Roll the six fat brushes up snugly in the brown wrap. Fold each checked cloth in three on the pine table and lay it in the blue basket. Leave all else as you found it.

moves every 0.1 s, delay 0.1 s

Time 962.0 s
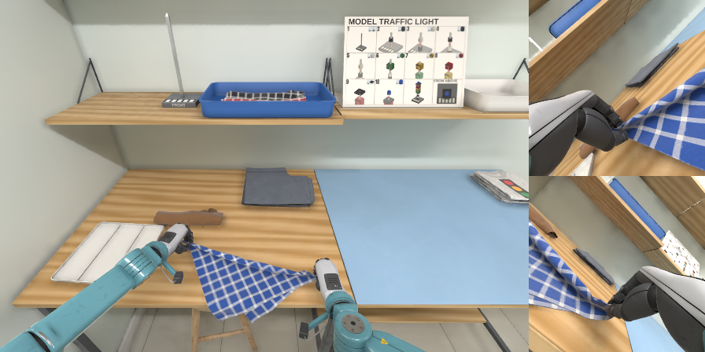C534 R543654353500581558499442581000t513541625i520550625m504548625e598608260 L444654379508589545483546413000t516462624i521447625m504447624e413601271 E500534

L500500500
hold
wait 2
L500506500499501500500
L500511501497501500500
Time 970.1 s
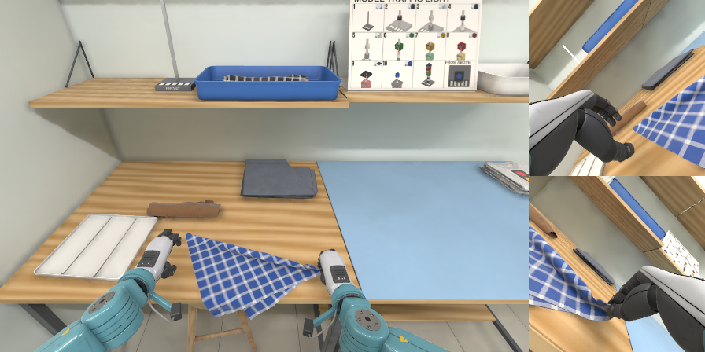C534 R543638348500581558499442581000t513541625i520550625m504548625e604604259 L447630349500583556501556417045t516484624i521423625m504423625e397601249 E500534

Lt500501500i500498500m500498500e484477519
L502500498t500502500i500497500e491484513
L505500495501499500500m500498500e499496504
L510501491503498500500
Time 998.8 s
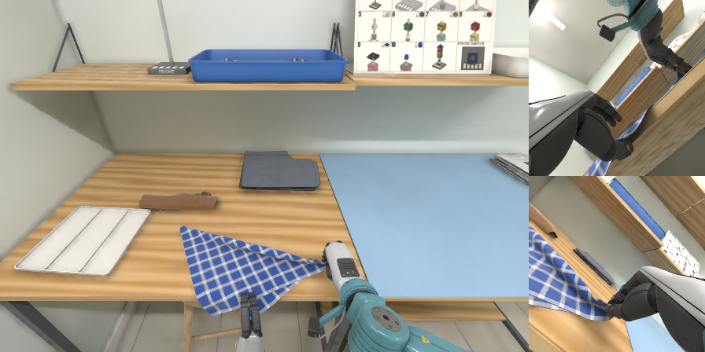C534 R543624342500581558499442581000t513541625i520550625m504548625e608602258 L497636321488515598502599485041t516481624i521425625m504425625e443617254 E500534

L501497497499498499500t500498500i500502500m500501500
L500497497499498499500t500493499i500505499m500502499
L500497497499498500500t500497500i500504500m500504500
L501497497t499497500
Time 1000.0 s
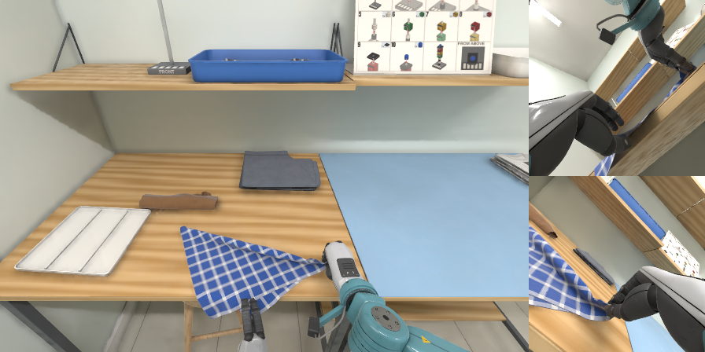C534 R543624342500581558499442581000t513541625i520550625m504548625e608602258 L498635318483519597504598481020t515471625i521437625m504436625e444618252 E500534

L500501500499499500500t500496500i500505500m500505500
L500501499499499500500t500496500
L500501499499499500500t500498501
Lt500498500i500502500m500501500
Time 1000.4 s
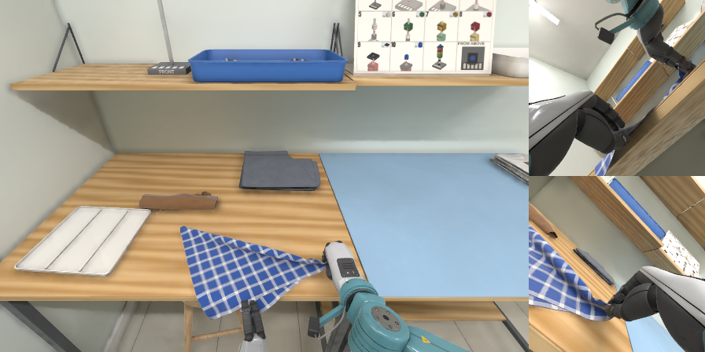C534 R543624342500581558499442581000t513541625i520550625m504548625e608602258 L498636318481521596504598480011t516466624i521441625m504440625e444618251 E500534

Lt500493498i500505498m500502499
Lt500498500i500501500m500501500
Lt500495498i500503499m500502499
Lt500502501i500498501m500499501
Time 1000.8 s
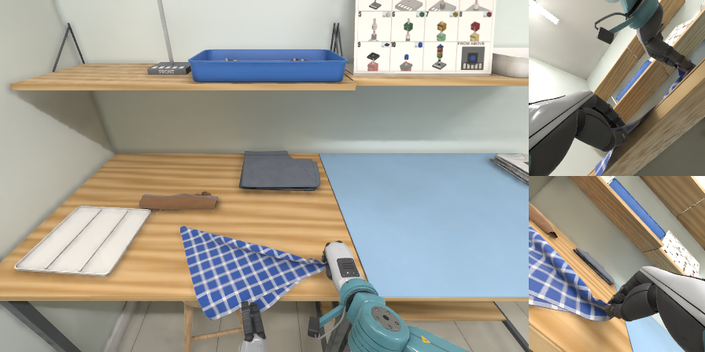C534 R543624342500581558499442581000t513541625i520550625m504548625e608602258 L498636318481521596504598479003t516461623i521444625m504442625e444618251 E500534

Lt500496499i500502500m500501500
Lt501492497i500505498m500503499
Lt500501500i501500500m500501500
Lt500498499i500502499m500501499
Lt500492498i500505498m500502499
L500499500t501489497i499507498m500503499
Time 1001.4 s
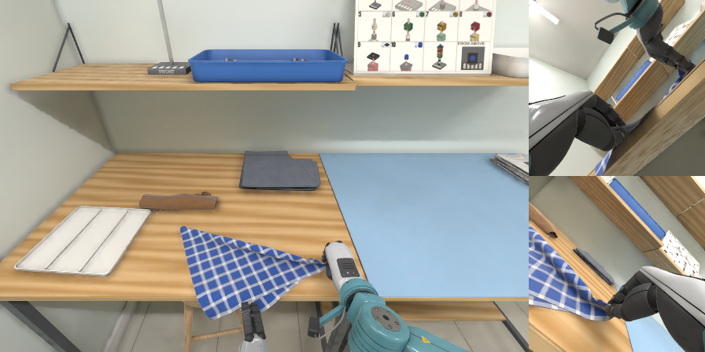C534 R543624342500581558499442581000t513541625i520550625m504548625e608602258 L498636318481521596504598480000t516460623i521446624m504444624e444618251 E500534

Lt501490497
Lm500502499
Lt501490496i500508497m500502499
hold
hold
Li499508497
hold
Lm500502500
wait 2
L500499500499500500500
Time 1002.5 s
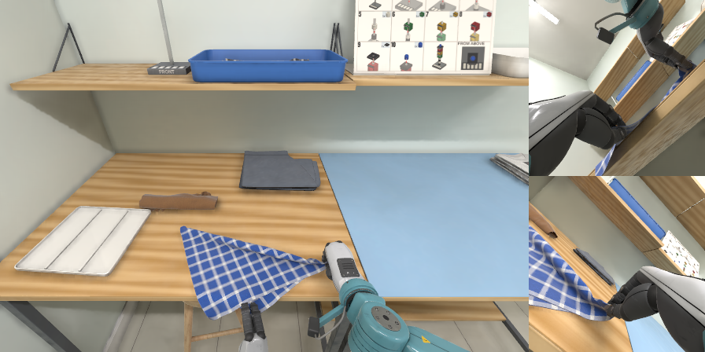C534 R543624342500581558499442581000t513541625i520550625m504548625e608602258 L498636318481521596504598480000t515458623i521446625m504447624e444618251 E500534

L500498500
L500496501498500499500
L500494501497501499500
L500493501496501499500
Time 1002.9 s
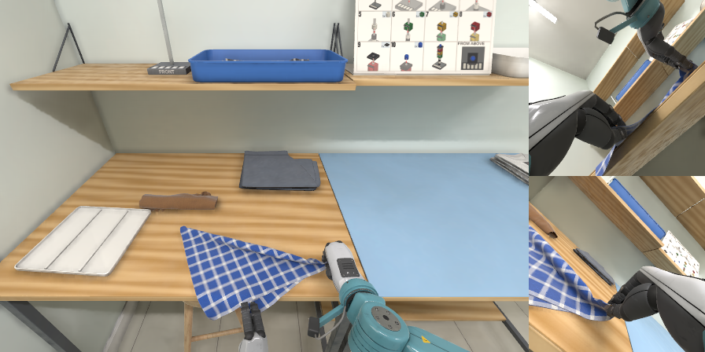C534 R543624342500581558499442581000t513541625i520550625m504548625e608602258 L498634318482524595505597476000t516458623i521446625m504447624e442618251 E500534

L500493502496500499500
L500493502496500500500
L500493503496501500500
L500493503496501499500e493498505
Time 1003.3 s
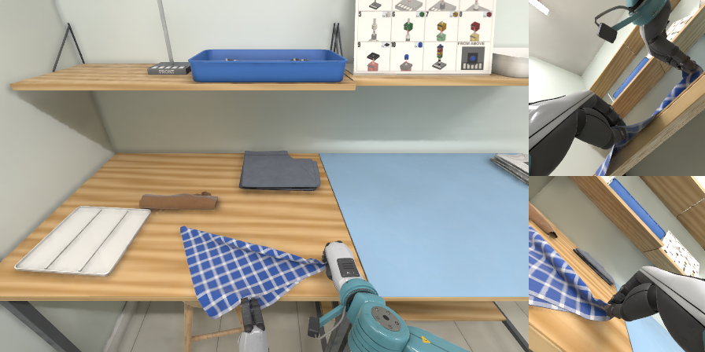C534 R543624342500581558499442581000t513541625i520550625m504548625e608602258 L498632319482529594505596471000t515458623i521446625m504447624e439618252 E500534

L500494503495500499500
L500494503495500499500
L500494502496501499500
L499494503496501499500
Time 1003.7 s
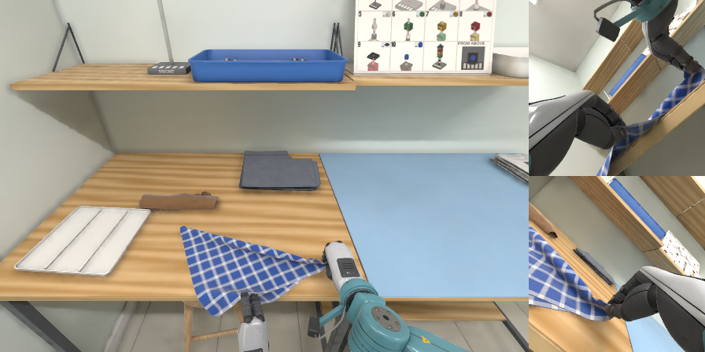C534 R543624342500581558499442581000t513541625i520550625m504548625e608602258 L498629320484537592507593464000t516458623i521446625m504447624e437617253 E500534

L500494503496501500500
L500494503496500500500
L500495503496500499500
L500495504495501499500
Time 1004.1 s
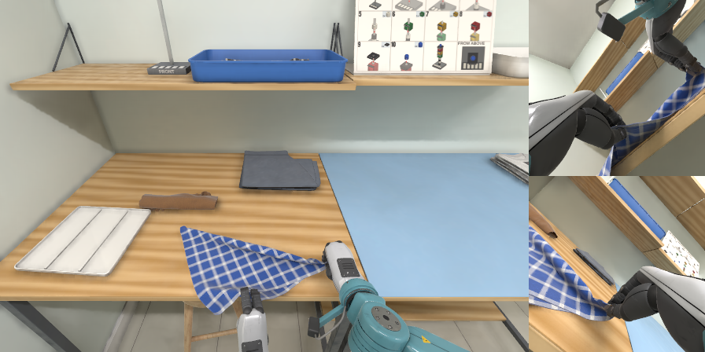C534 R543624342500581558499442581000t513541625i520550625m504548625e608602258 L498627321485543589507590458000t515458623i521446625m504447624e436617253 E500534

L500495504495501499500
L499495503496501499500
L499496502497500499500
L500497502498500500500
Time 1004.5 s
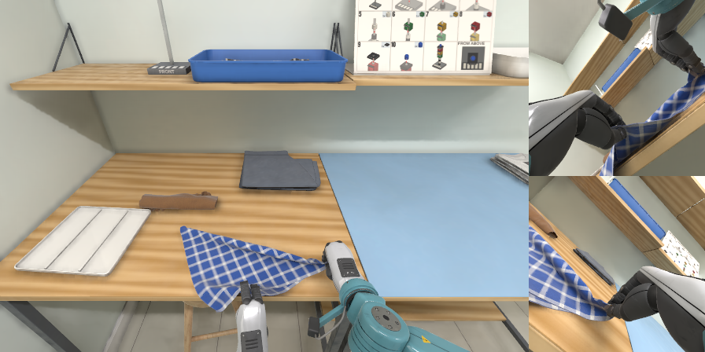C534 R543624342500581558499442581000t513541625i520550625m504548625e608602258 L497625322486548586508587452000t516458623i521446625m504447624e434616254 E500534

L501498502498500500500
L500499501
hold
hold
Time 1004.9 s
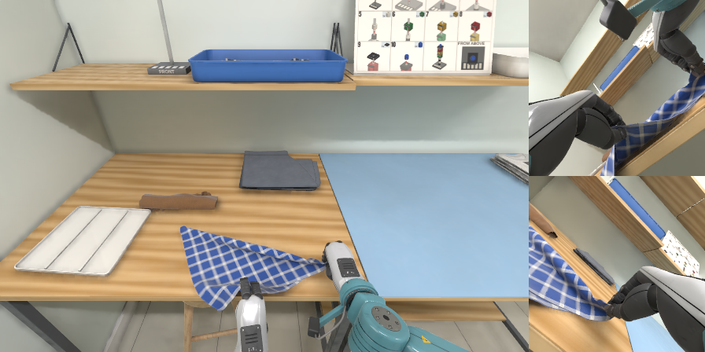C534 R543624342500581558499442581000t513541625i520550625m504548625e608602258 L498624323486550586508587451000t516458623i521446625m504447624e434616254 E500534

hold
R500498501 L498498501
R500495501 L497496503498501500500
R499491501 L495492506497501499500
R499489501 L492490508496501499500
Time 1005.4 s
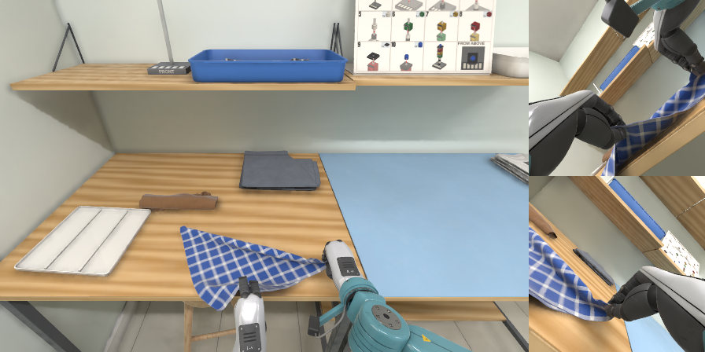C534 R543622342500581558499442581000t513541625i520550625m504548625e608601258 L496623324488552584508585449000t516458623i521446625m504447624e433616255 E500534

R498487502499500501500 L490487510495501499500
R497485502 L489486511494502500500
R498484502 L489485511494502500500e487493510
R498484502 L489486511494501499500e488493510
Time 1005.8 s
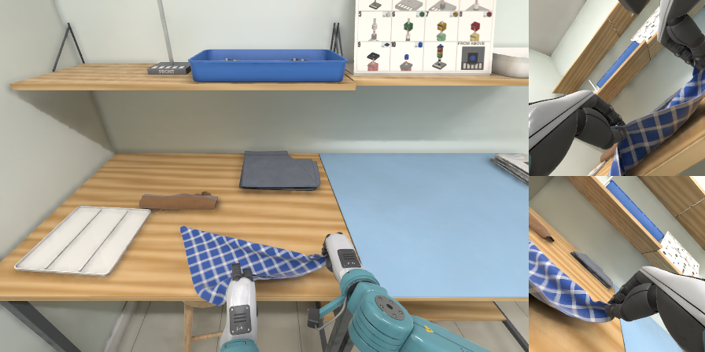C534 R542616343499582557500443582000t513541625i520550625m504548625e607600261 L492617328490559580507581441000t515458623i521446625m504447624e427613258 E500534

R498484503499499500500 L489485511495501499500
R497485503 L490485511495502499500
R497484503500500500500 L490485511495502499500
R497485503 L490486511495501500500
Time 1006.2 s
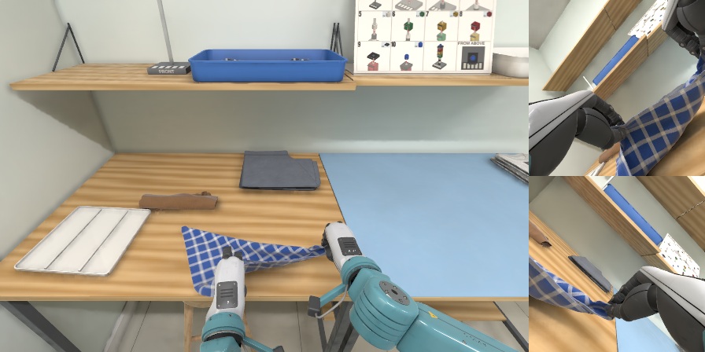C534 R541609344499582557499443582000t513541625i520550625m504548625e606599264 L488611333493565575507576435000t515457623i521446625m504447624e423610261 E500534

R497485503e498494510 L490485510495501500500
R498485503 L490485510495502500500
R497484503 L490485511495502500500
R497485503 L490485511496502500500
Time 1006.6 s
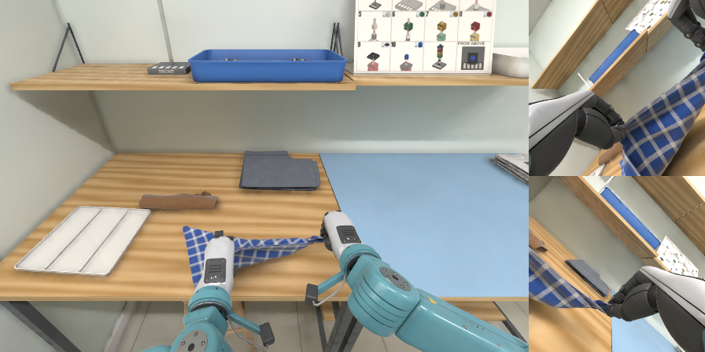C534 R539603345499582557499443582000t513541625i520550625m504548625e605597268 L484605337494571570505570429000t515457623i521446625m504447624e419607265 E500534

R497485504 L491484511496502499500e491489512
R498485504 L491484510496502499500
R498484503 L491484510496501500500
R498484503 L491484510496501500500
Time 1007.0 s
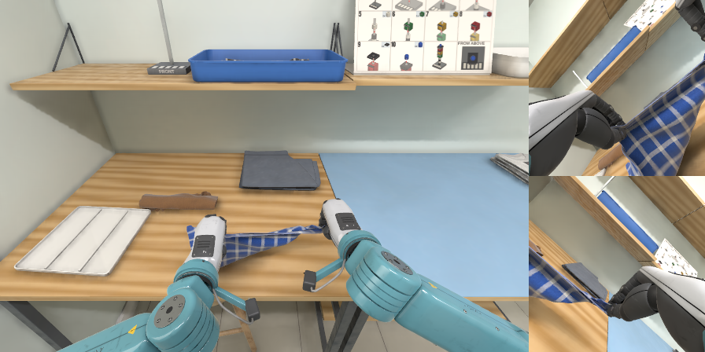C534 R538596347499582557499443582000t513541625i520550625m504548625e603595272 L480599341497575566504566425000t515457623i521446625m504447624e416602269 E500534

R497484503 L492483509496501500500
R498485503 L492483509496502500500
R498485503 L493483508496502500500
R498485503 L494482507497501500500
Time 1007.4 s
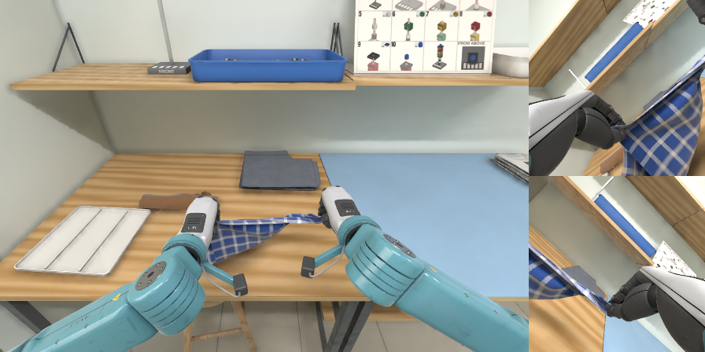C534 R537590348499582557499443582000t513541625i520550625m504548625e601593276 L477591345499579561502561421000t515457623i521446625m504447624e414598273 E500534

R498484503e497491510 L495482507497501500500e498487512
R499484502 L495481507497501500500
R499486502 L495483506
R499488502 L496485505498500500500
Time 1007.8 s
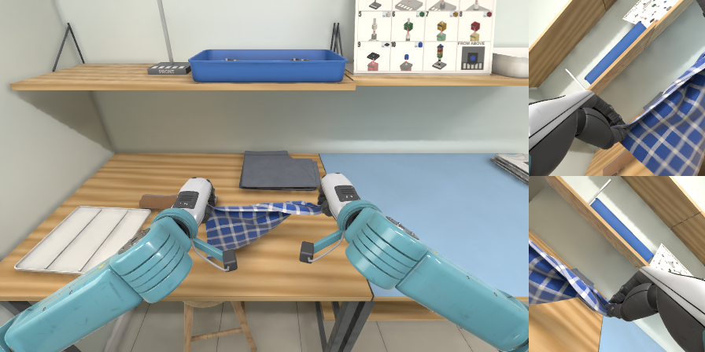C534 R536584349499582557499443582000t513541625i520550625m504548625e600590280 L475585348499581558501558419000t516457623i521446625m504447624e414593278 E500534

R500491502 L496489504498500500500
R500494501 L497492503
hold
L499499501500500500500
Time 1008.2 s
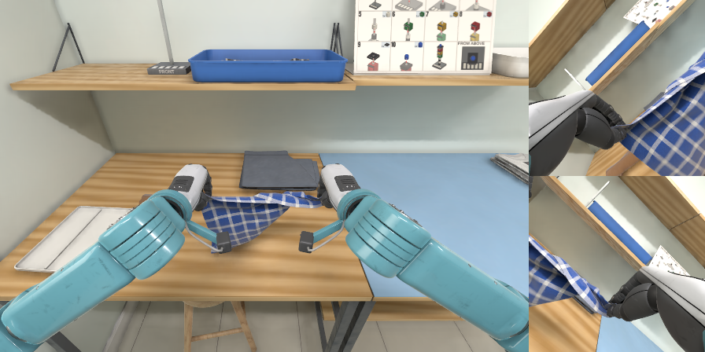C534 R536580349499582557499443582000t513541625i520550625m504548625e599589281 L474580349500582557501557418000t516457623i521446625m504446624e414591280 E500534

hold
hold
hold
R501500501497500500500 L499500500498500500500
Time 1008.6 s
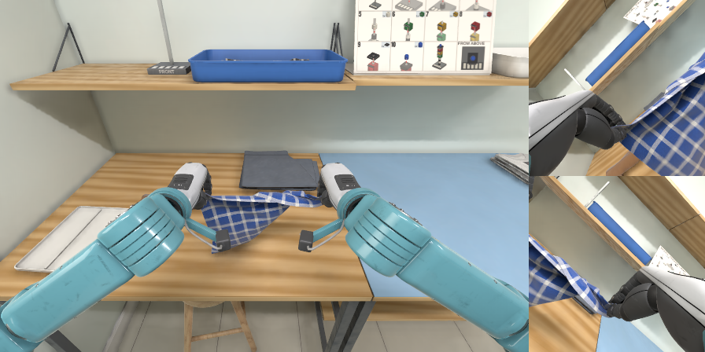C534 R536580349499582557499443582000t513541625i520550625m504548625e599589281 L474580349500583556501556417000t516457623i521446625m504446624e414591280 E500534

R501500501494500500500 L499500501495500500500
R501500502491501499500 L500499502491500500500
R500500503487501499500 L500500502487499500500
R500499503485500500500 L500500502485499500500
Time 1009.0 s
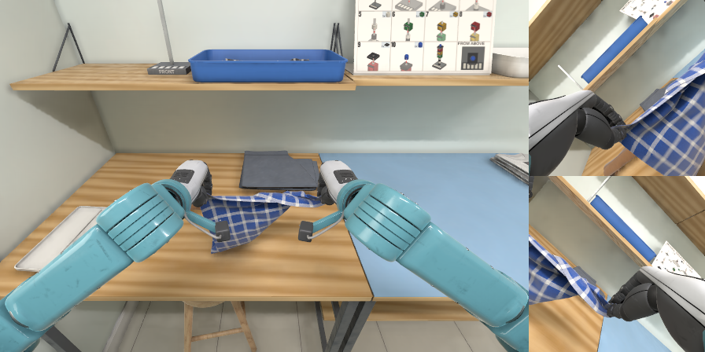C534 R536580350500589546499454589000t513541625i520550625m504548625e596587285 L474580349500589546501546411000t516457623i521446625m504446624e416589284 E500534

R500499502486500500500 L500500502486500500500
R500500501489500499500 L501499501489500500500
R499500501492500499500 L500499501492500500500t501491497
hold
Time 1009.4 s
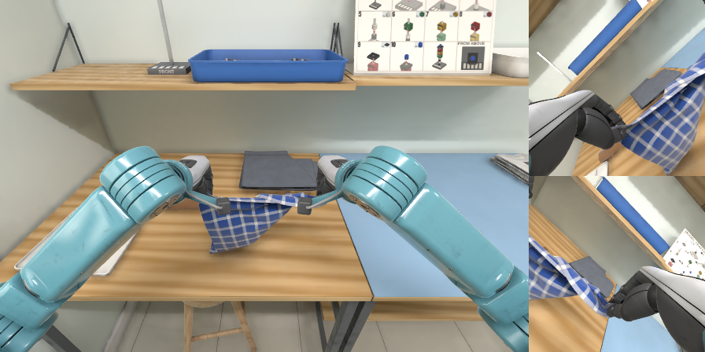C534 R535580350500596530499470596000t513541625i520550625m504549625e592583289 L474580349500596529501529404000t516457623i521445625m504446624e420585288 E500534

L500500500
hold
Li499509497
Lm500502499
hold
